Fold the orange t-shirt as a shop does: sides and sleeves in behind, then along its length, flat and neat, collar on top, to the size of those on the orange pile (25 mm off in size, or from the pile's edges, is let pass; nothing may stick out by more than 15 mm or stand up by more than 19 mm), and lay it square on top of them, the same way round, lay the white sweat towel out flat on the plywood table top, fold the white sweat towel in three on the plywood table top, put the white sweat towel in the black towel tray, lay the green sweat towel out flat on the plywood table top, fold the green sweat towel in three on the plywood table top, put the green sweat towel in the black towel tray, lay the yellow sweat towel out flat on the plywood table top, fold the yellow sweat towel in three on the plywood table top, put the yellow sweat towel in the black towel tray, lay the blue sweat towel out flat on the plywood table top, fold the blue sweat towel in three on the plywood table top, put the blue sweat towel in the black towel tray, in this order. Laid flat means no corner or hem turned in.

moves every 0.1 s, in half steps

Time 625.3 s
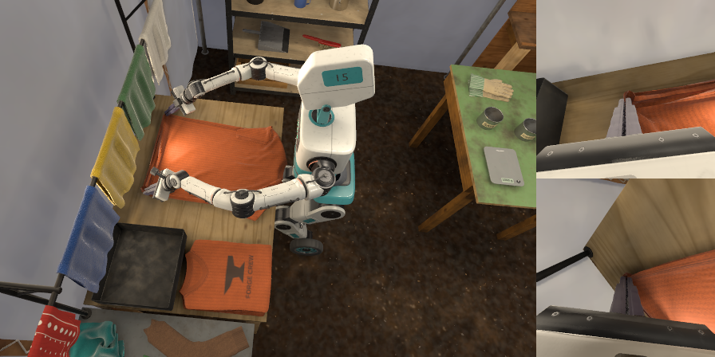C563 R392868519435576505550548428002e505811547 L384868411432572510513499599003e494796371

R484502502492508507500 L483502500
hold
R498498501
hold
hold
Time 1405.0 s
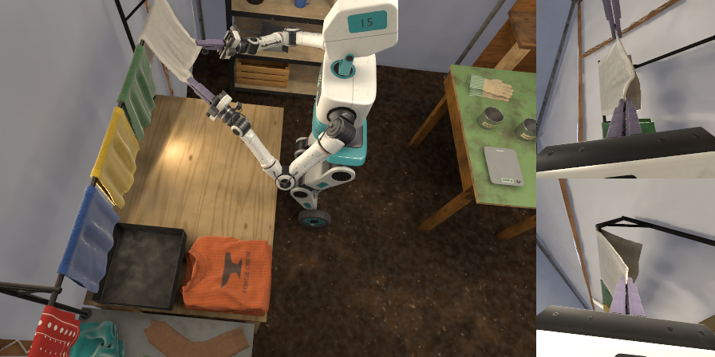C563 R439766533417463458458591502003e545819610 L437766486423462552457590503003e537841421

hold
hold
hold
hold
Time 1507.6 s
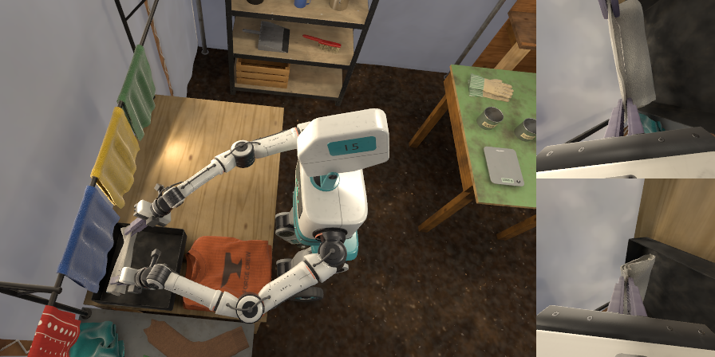C563 R385836353428563470567574495007e492793421 L381836308426567506567574495008e503797283

R510520504502502495500 L510522504499500496500
R512522504502502495500 L512522504500500496500
R514526503500502494500 L516524502500500494500
R514528503500502494500 L516524502500500494500
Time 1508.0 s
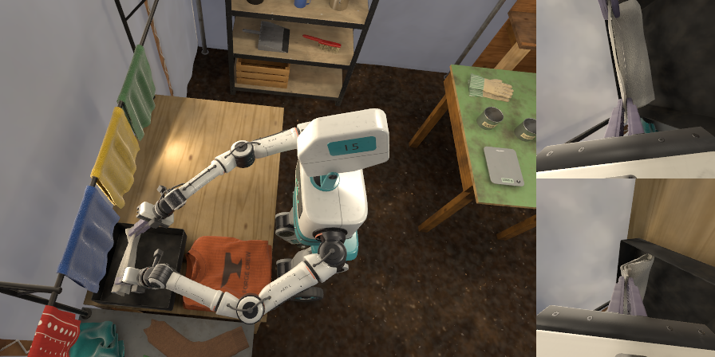C563 R387841354431566471570571494007e492795422 L384841309429570505570571495008e504798283

R517528504501502493500 L518528501500500494500
R520528503501502493500 L520530501499500492500
R522528500501500491500 L522530500498500490500
R522530500500500489500e499502503 L522530502498500490500
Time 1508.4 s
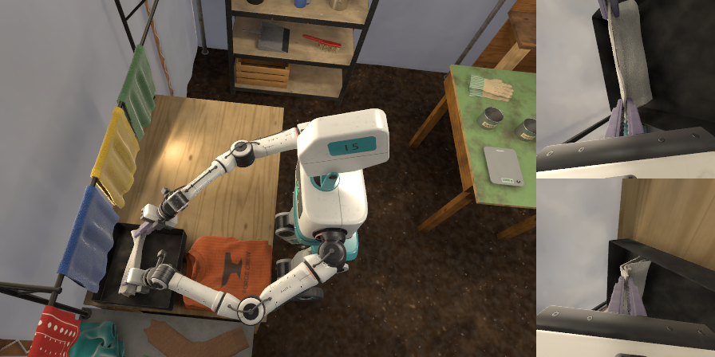C563 R392847354434570472574567494007e491797423 L388847309433574505574567494008e504800282

R523532499502502488500 L526530500500500489500
R528530500502502488500 L527530498500500489500
R532532498501502487500 L529530497499500487500
R530530499499502487500 L530532499498500486500
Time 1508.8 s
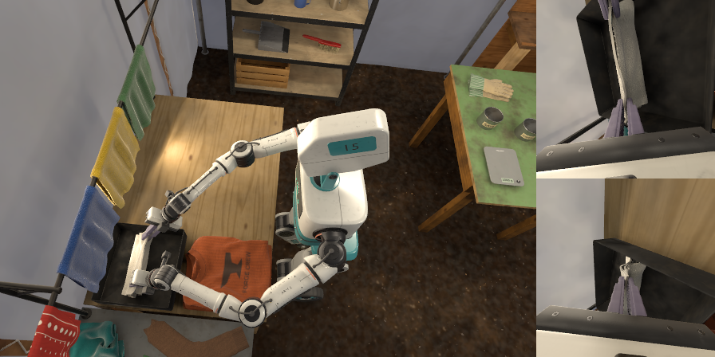C563 R397854354440576474579561494007e492799424 L394853309440580505579561494008e506801280

R529530497499500487500 L529532497499500487500
R530530499501500487500 L530530499499500487500
R530530499501502487500 L530528499499500487500
R530528499501502487500 L529528497499502487500
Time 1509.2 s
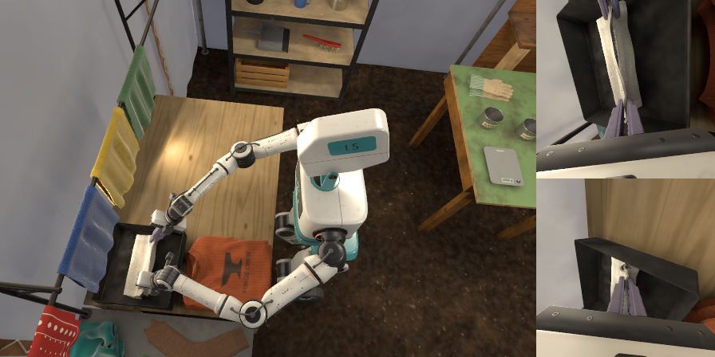C563 R404860353447581474585553493007e492801424 L400860309447585504584553494008e507802279

R527528498502500488500 L527528498499502487500
R525526498500500489500 L525528498499500487500
R523526499499500487500 L525526498497500488500
R523524499499500487500 L523524499497500488500
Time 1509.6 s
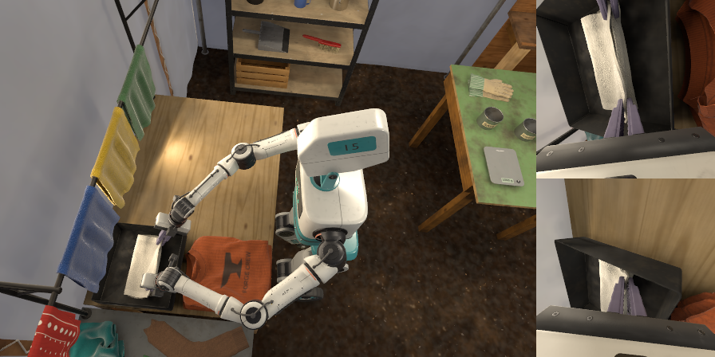C563 R409866353454585475589546493007e492803424 L406866308454589504589546493008e507803279

R523522497500502489500 L521520498499500487500
R519520499501502491500 L519520499500500489500
R517518500501500491500 L519518499499500492500
R517514500501500493500 L516516498499500492500
